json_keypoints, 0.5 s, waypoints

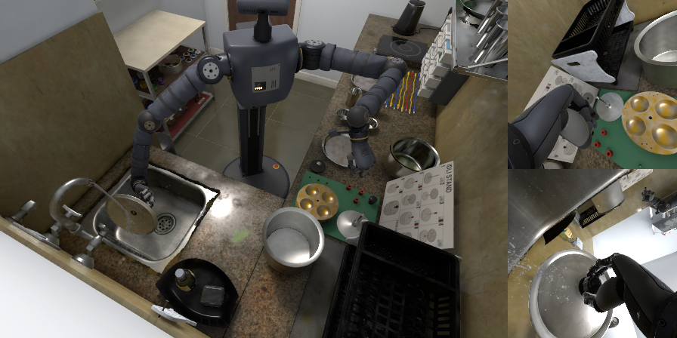R 442 -630 97, 83 -39 40, 37 92 13, 30, tips 15 27 124, 24 70 125, 6 74 125, -10 43 56, -22 42 51. L 585 208 244, 0 0 -100, -100 -9 0, 0, tips 21 -44 80, 17 -47 124, 6 -44 75, -10 -40 66, -22 -39 60. Base. Camera 1012 -303 1028, -56 16 -81, 26 96 1
{"right": {"points": [342.9, -582.7, 49.0, 432.6, -653.1, 94.0, 451.5, -606.8, 100.7], "thumb": [14.9, 26.7, 124.0], "index": [24.2, 70.3, 125.4], "middle": [6.2, 74.1, 125.4], "ring": [-10.1, 43.0, 55.9], "little": [-21.7, 41.5, 51.2]}, "left": {"points": [584.7, 209.0, 364.2, 575.3, 207.6, 244.2, 595.3, 209.3, 244.2], "thumb": [21.4, -44.0, 80.4], "index": [17.3, -47.1, 124.3], "middle": [6.0, -43.5, 74.5], "ring": [-10.1, -40.0, 66.3], "little": [-22.5, -38.9, 59.8]}, "base": [0.0, 0.0, 0.000]}

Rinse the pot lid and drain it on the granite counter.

{"right": {"points": [341.8, -585.6, 48.0, 432.1, -649.0, 98.5, 448.5, -617.3, 96.3], "thumb": [17.1, 54.7, 114.1], "index": [21.9, 54.5, 121.2], "middle": [5.9, 60.5, 121.2], "ring": [-10.2, 43.3, 55.7], "little": [-21.2, 41.3, 51.4]}, "left": {"points": [584.5, 209.3, 364.3, 575.1, 207.8, 244.2, 595.1, 209.5, 244.3], "thumb": [21.3, -44.0, 80.4], "index": [17.0, -47.9, 124.8], "middle": [5.8, -44.0, 74.0], "ring": [-10.1, -40.0, 66.2], "little": [-22.1, -38.9, 60.2]}, "base": [-0.1, 0.0, 0.000]}
